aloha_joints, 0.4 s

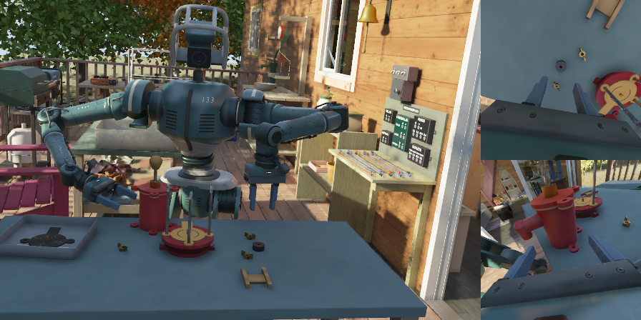R joints 44 71 -79 112 -21 37 -109, 362 -139 70, 12 96 -27, 99 -12 0, 102. L joints 106 62 -109 106 -84 83 69, 440 309 137, 0 0 -100, 46 -89 0, 50. Torso joints 383. Base. Camera 1737 419 587, -96 -14 -24, -16 98 7
[1.853, 1.088, -1.904, 1.850, -1.464, 1.457, 1.208, 0.45, 0.773, 1.246, -1.379, 1.955, -0.363, 0.639, -1.906, 0.93, 0.383, 0.000, 0.000, 0.000]

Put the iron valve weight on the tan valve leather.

[1.727, 1.070, -1.969, 1.834, -1.566, 1.295, 1.063, 0.46, 0.771, 1.243, -1.380, 1.951, -0.364, 0.640, -1.910, 0.93, 0.385, 0.000, 0.000, 0.000]
